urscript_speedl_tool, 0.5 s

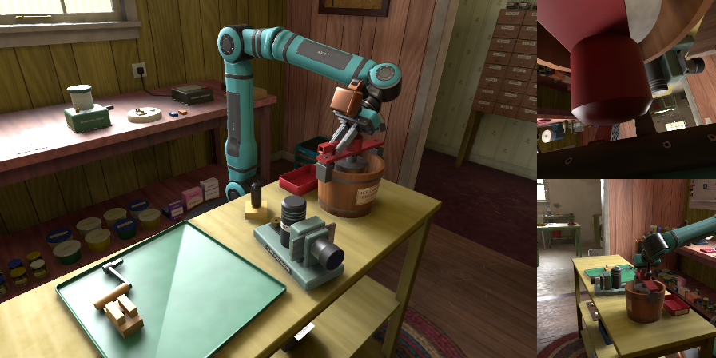R 185 351 844, -61 66 -44, 58 0 -81, 18. Camera 556, 0 47 88, 100 -1 0

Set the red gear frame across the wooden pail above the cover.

speedl(in_tool([0.007, -0.001, 0.006, 0.00, -0.01, 0.00]), a=5)
rq_move(255)
